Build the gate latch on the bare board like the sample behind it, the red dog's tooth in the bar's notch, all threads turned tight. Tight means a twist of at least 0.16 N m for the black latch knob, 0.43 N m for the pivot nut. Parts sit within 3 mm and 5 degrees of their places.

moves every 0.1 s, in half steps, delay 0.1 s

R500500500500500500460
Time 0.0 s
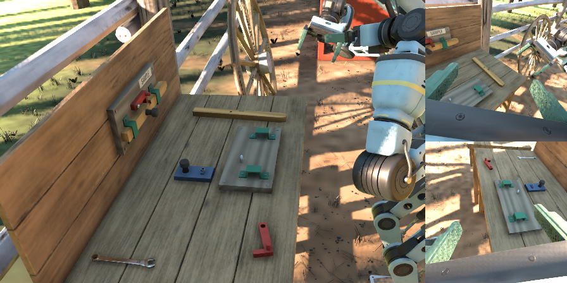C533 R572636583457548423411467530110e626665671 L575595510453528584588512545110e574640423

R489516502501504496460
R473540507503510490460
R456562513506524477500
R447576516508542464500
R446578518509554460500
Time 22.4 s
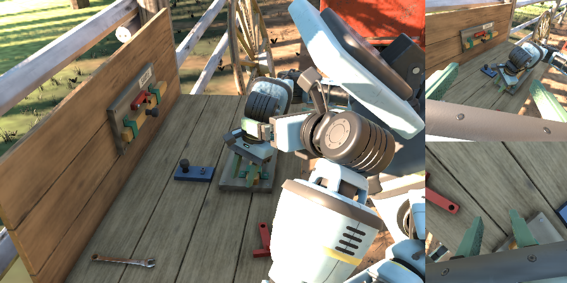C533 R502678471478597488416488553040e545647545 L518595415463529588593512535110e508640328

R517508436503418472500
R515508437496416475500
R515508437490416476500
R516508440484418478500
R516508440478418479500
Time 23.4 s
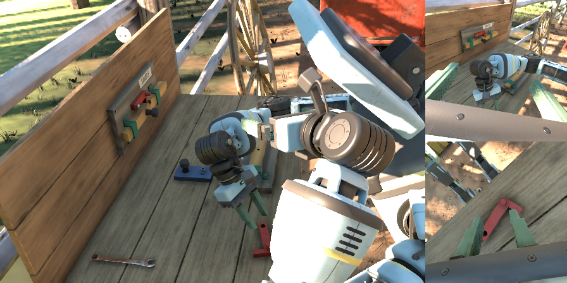C533 R511684439545585474439509421040e530652516 L518595415463529588593512535110e508640328

R513526475479470495500
R509518487490486497500
hold
hold
hold
R504518498
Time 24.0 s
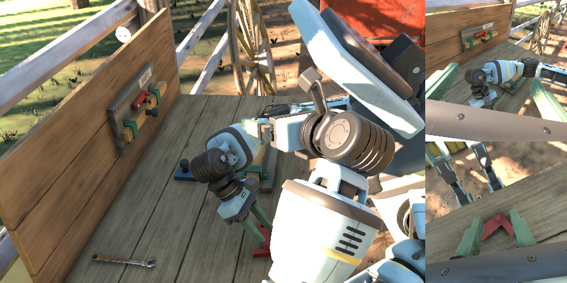C533 R513688435554580473456500410040e530656510 L518595415463528588593512535110e508640328

R511534495
R513540495
R511534495
R508526496
R505516496
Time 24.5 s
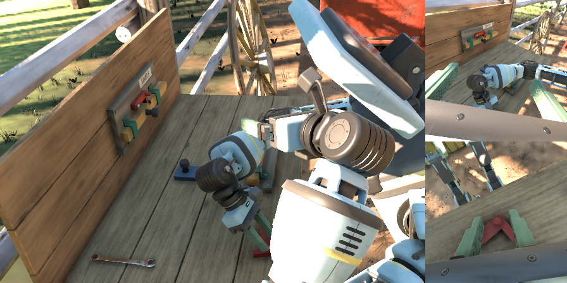C533 R515696434554580473455500411040e531660511 L518595415463528588593512535110e508640328

R504508498
hold
hold
R500500500500500500460
hold
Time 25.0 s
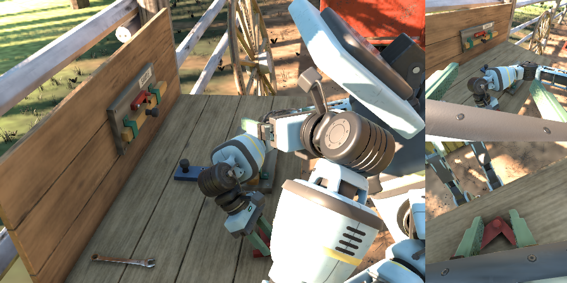C533 R516698433554580473455500411040e531662511 L518595415463528588593512535110e508640328

hold
hold
hold
hold
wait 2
R495474504500504500500
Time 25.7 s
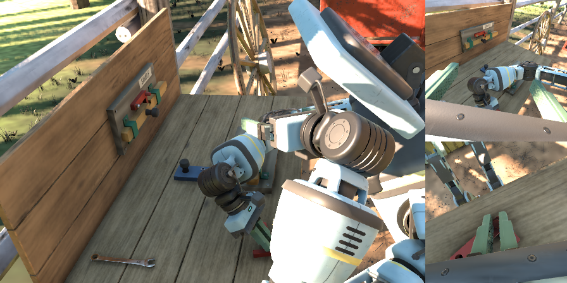C533 R516698433554580473455500411011e531662511 L518595415463528588593512535110e508640328

R486448512500510500500
R466434534500526500500
R446434555501544498500
R434442571501558498500
R433456580500566500500
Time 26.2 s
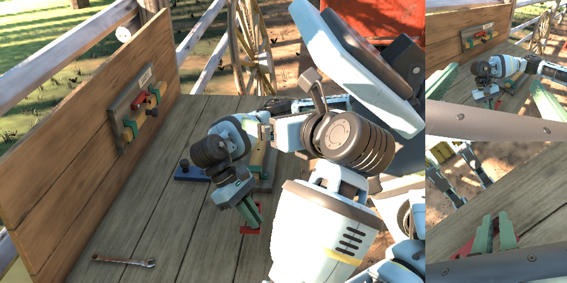C533 R505683444543580458430500429011e533654523 L518595415463528588593512535110e508640328

R435464584500572500500
R437470588500574500500
R444476588500576500500
R452482588500576500500e558484581
R459484589501576498500
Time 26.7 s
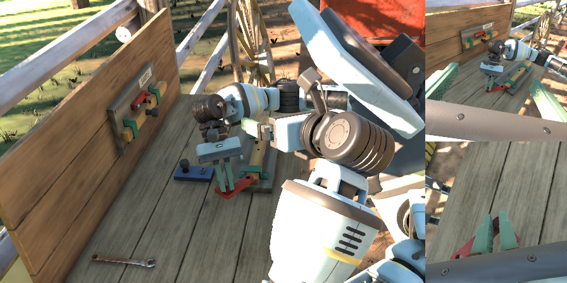C533 R490675465509580440401500484011e543652542 L518595415463528588593512535110e508640328

R465486590501576498500
R470490589503576500500
R478492590502578501500
R486494588500578500500
R493498589498576499500
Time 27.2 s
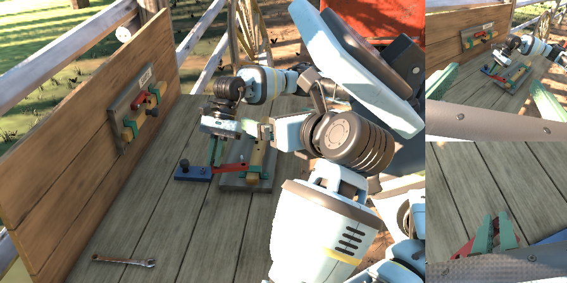C533 R482672490467580450416499554011e560648559 L518595415463528588593512535110e508640328

R500500589501576498500
R506500588501578498500
R516502588501578498500
R523506588500578500500
R532508587500578500500e539490518
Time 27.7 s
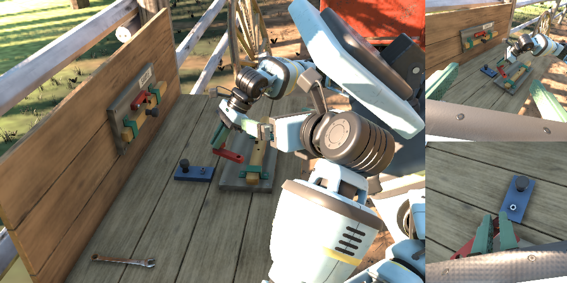C533 R484672515442580484473499596011e575645568 L518595415463528588593512535110e508640328

R540512585500578497500e532490513
R551512583500576497500
R559516579500576500500
R566528572500574500500
R568532563500566500500
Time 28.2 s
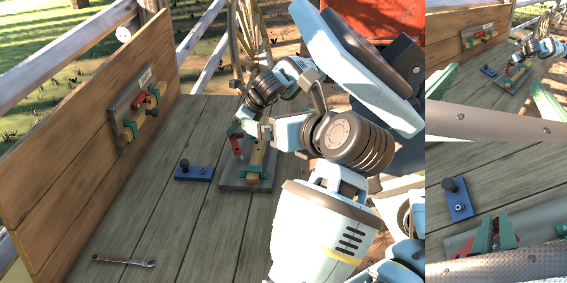C533 R497676537445580526543500590011e585644572 L518595415463528588593512535110e508640328

R552534544501546498500
R533532523500528497500
R516520509
hold
R500500500500500500500
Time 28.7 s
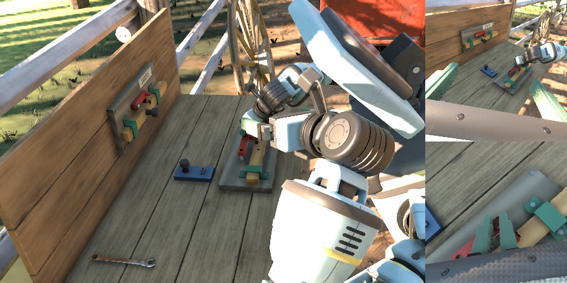C533 R507684546457580542569500573011e589646573 L518595415463528588593512535110e508640328

hold
R498502499
R497512500
R495522504499498502500
R496526502
R499526502
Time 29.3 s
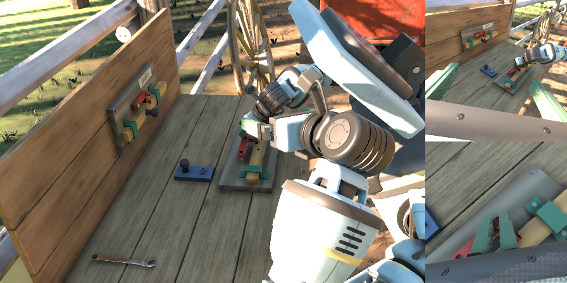C533 R506686546456580541568500573011e590647573 L518595415463528588593512535110e508640328

R498522499
R501516498
hold
R500506497
R498504496
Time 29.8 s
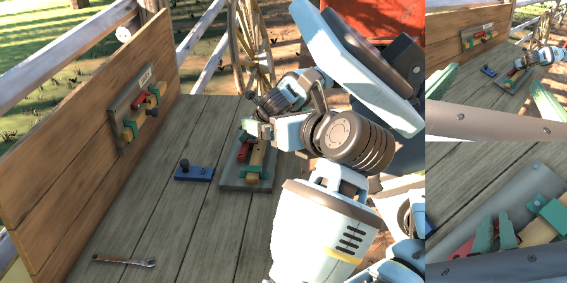C533 R506691547455580541568501573011e591649573 L518595415463528588593512535110e508640328

hold
hold
R501504498
R500504500e500496500
R497504500e497494500
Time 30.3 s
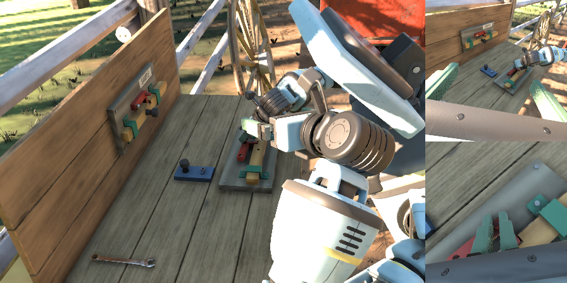C533 R506691547456580541568501573011e591649573 L518595415463528588593512535110e508640328

R496498499
R497500498
R496500495
R499500494
R501500491
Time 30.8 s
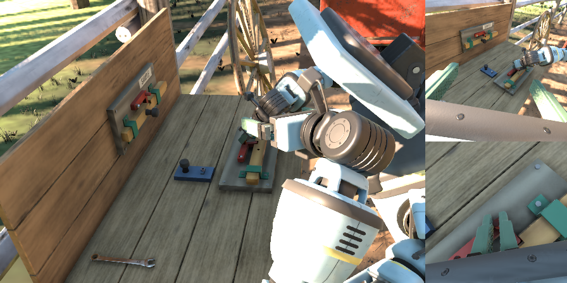C533 R506692547456580541568500573011e590648573 L518595415463529588593512535110e508640328

R503502492
R505502493
R505502496
R503500500
R500502500
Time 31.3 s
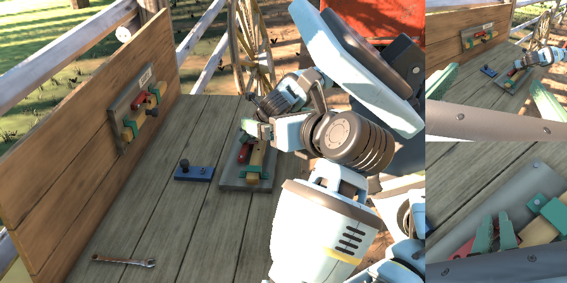C533 R507692547456579541569500573011e590648573 L518595415463528588593512535110e508640328

R499502502
R497502500
R497502498
hold
hold
hold
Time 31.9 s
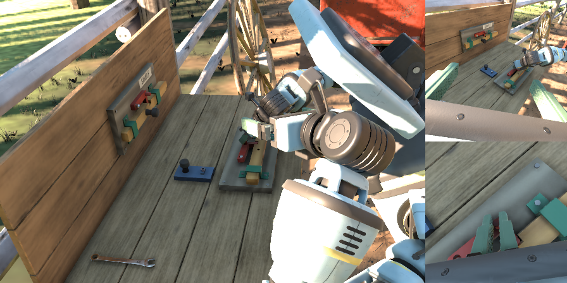C533 R506692547456580541568500573011e590648573 L518595415463528588593512535110e508640328

R499498502
R499496504
R498496503
R494498501
R494500498
R495500494
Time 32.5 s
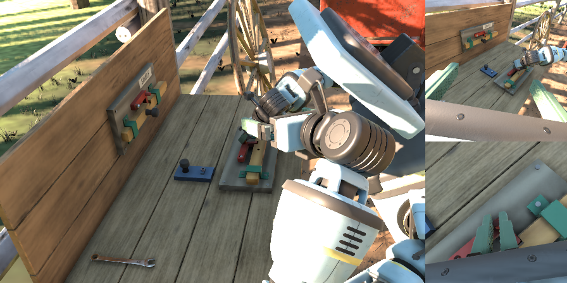C533 R506691547456580541568500573011e590648573 L518595415463528588593512535110e508640328

R501500491
R504502491
R507502490
R507502493
R505502496
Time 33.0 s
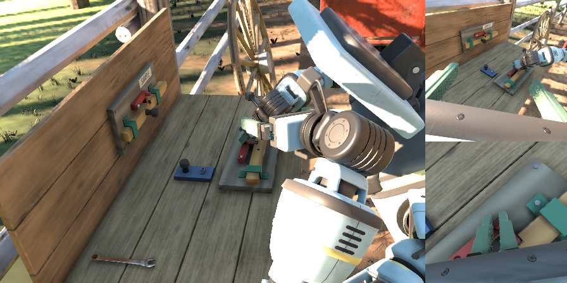C533 R506691547456579542569500572011e590649573 L518595415463529588593512535110e508640328

R503502500
R500502503
R498502503
R497502500
R498502496
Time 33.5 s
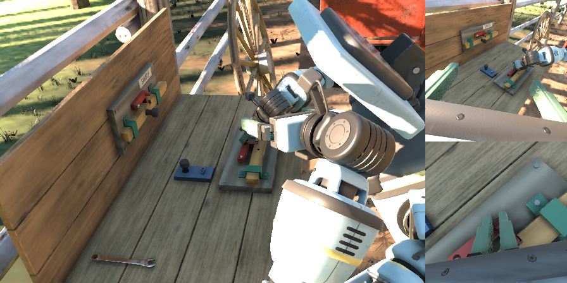C533 R506692547456580541568500573011e591648573 L518595415463528588593512535110e508640328

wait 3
R498504499
R498506499
R498508499
R498510499500500500517
hold
R500504497
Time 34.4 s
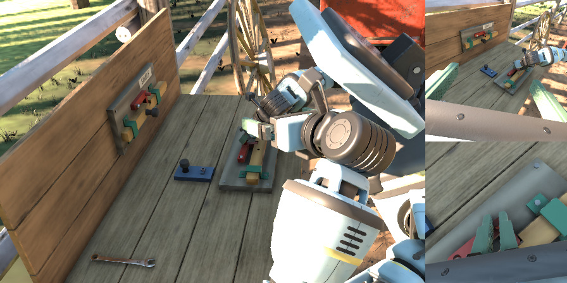C533 R506692547455579542568500573012e590649573 L518595415463528588593512535110e508640328

R503478495
R507458487501496496500
R493458475507476480500
R474468467512452467500
R458480463513434455500e437478482
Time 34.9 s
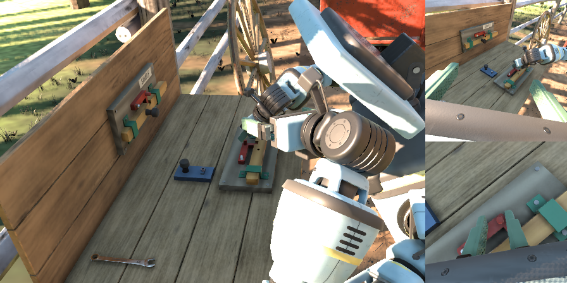C533 R506685542459582539558491581028e584646572 L518595415463528588593512535110e508640328

R450488460513424450500e427476475
R446494459512418452500e426482469
R443498459508416454500e428486466
R443502459503414458500e432486461
R445506460501410461500
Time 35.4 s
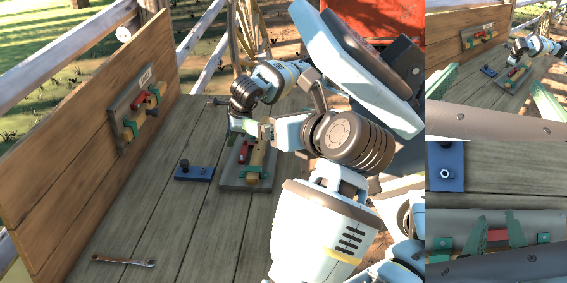C533 R491683532476594523481472594028e565641563 L518595415463529588593512535110e508640328

R444508462497408466500
R444514462493410468500
R445514463491412474500
R450520467489418477500
R461526475489438485500
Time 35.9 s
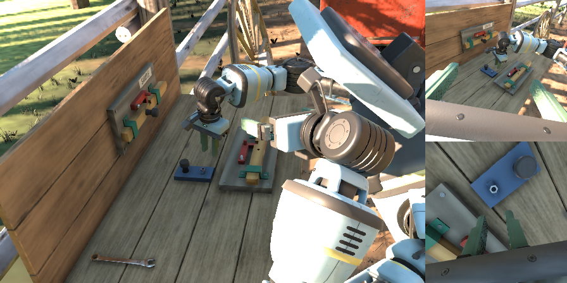C533 R478686522493599507416490553028e551641552 L518595415463529588593512535110e508640328

R474528484493460493500
R487518493497480498500
R498506499
hold
R500500500500500500500
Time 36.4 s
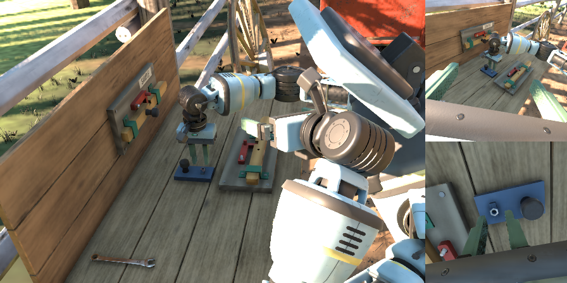C533 R472691518500600500403500522028e544643545 L518595415463528588593512535110e508640328

hold
R500500500
R502504501
R502520501
R501536498
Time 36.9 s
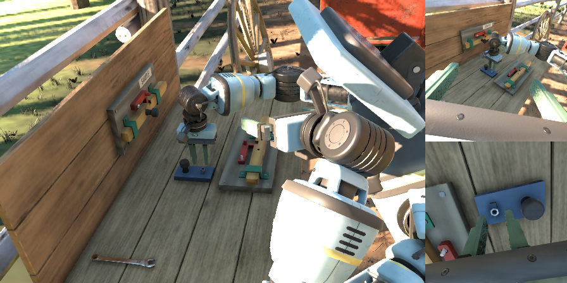C533 R472691518500600500403500522028e544643545 L518595415463528588593512535110e508640328

R501536498503500500500
R501524498
R501512498500500500500
hold
hold
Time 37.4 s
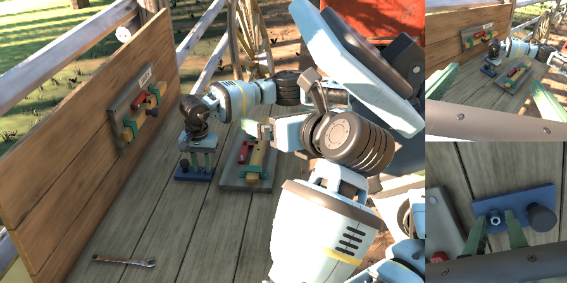C533 R472698518500600501403500522028e544646544 L518595415463528588593512535110e508640328

R500500500500500500472
hold
hold
hold
hold
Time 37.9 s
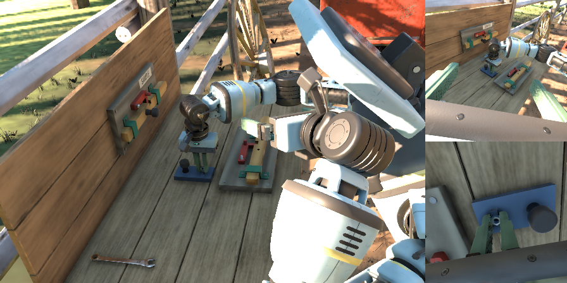C533 R472698518500600500403500522012e545646545 L518595415463528588593512535110e508640328

hold
R500478500500498500500
R506454502500490500500
R523440506500462500500
R542444510500432500500
R552458513500416500500
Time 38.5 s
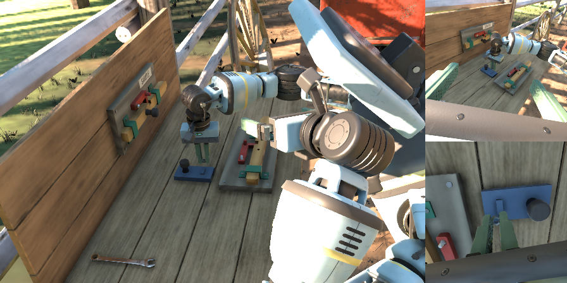C533 R475689518500600501400500502012e546642547 L518595415463528588593512535110e508640328

R556472515500410500500
R555484512498408499500
R555492512500408497500
R557502514500408497500
R557506514498408499500
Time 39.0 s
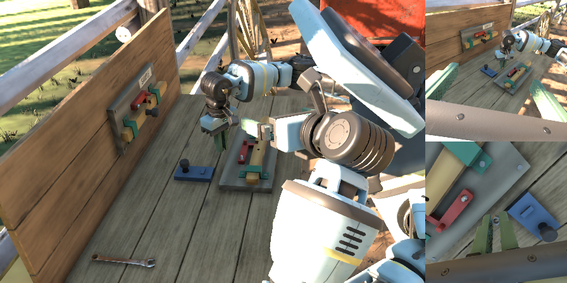C533 R490683522500600501433500426012e557640557 L518595415463528588593512535110e508640328

R553512511498414499500e542500530
R546518511500422500500
R534524507500442500500
R522526503500464500500
R510518503500482500500
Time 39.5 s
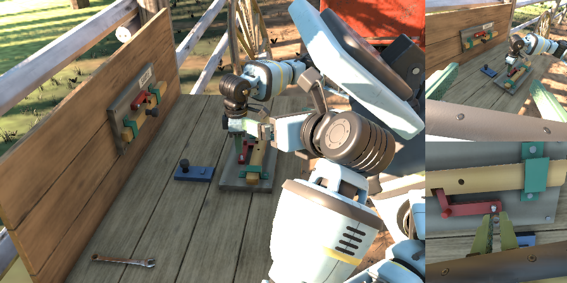C533 R503688525500600500495500400012e568642565 L518595415463528588593512535110e508640328

hold
hold
hold
R500504500
R499508502
R500510503
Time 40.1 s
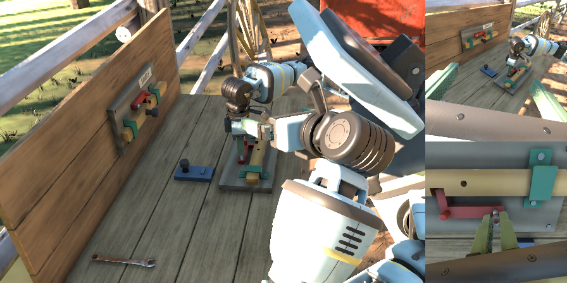C533 R503690525500600500500500400012e569643566 L518595415463528588593512535110e508640328

R500510503
R500510500
R500510500
R500510500
R500510500
